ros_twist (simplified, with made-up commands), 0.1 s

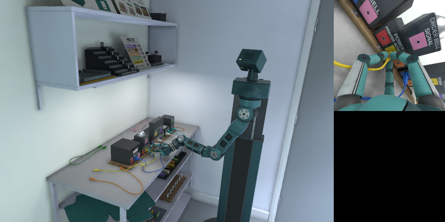R 85 -617 880, 10 -96 -24, -86 -21 46, 5, tips 0 -12 151, 8 4 151, -10 6 151. Base. Camera 1488 94 1671, -88 -37 -30, -40 92 4

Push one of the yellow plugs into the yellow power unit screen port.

twist: {linear: {x: 0.000, y: 0.000, z: 0.000}, angular: {x: 0.00, y: 0.00, z: 0.00}}
gripper: {position: 0.018}
thumb: {thumb_x: 0.000, thumb_y: 0.000, thumb_z: 0.000}
index: {index_x: 0.000, index_y: 0.000, index_z: 0.000}
middle: {middle_x: 0.000, middle_y: 0.000, middle_z: 0.000}
cmd_vel: {linear: {x: 0.000, y: 0.000}, angular: {z: 0.00}}
